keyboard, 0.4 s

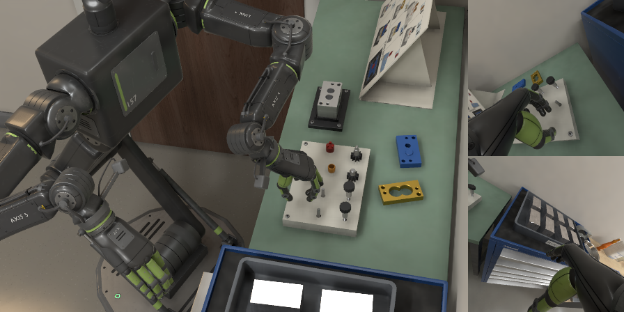R -279 1099 704, 0 100 0, 82 0 -57, 96, tips 15 -12 123, 21 106 124, 4 106 125, -13 107 122, -28 104 102. L 31 1228 964, 0 100 0, -100 0 -9, 29, tips 15 -25 124, 24 -69 125, 6 -69 125, -10 -40 66, -21 -39 60. Base. Camera 1302, -7 74 66, 100 10 0

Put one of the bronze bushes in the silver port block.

L> d14 r1 w44 e15
